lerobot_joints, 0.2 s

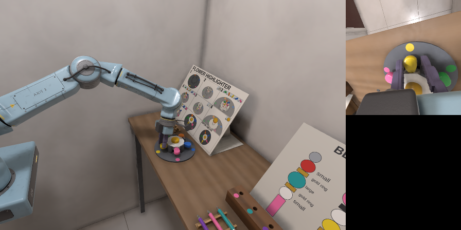R joints -19 67 -43 64 2 87 138, 675 -39 45, -24 -20 -95, -1 98 -21, 32. Torso joints 501. Base. Camera 402 -667 596, 38 77 -51, 90 -43 3
{"j1.pos": -18.9, "j2.pos": 67.4, "j3.pos": -43.4, "j4.pos": 63.7, "j5.pos": 1.6, "j6.pos": 87.5, "j7.pos": 137.8, "grip.pos": 44, "t1.pos": 500.7, "forward.pos": 0.0, "left.pos": 0.0, "turn_left.pos": 0.0}

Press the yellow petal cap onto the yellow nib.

{"j1.pos": -19.0, "j2.pos": 67.3, "j3.pos": -43.4, "j4.pos": 63.9, "j5.pos": 1.8, "j6.pos": 87.2, "j7.pos": 138.0, "grip.pos": 54, "t1.pos": 500.7, "forward.pos": -0.3, "left.pos": 0.0, "turn_left.pos": 0.0}
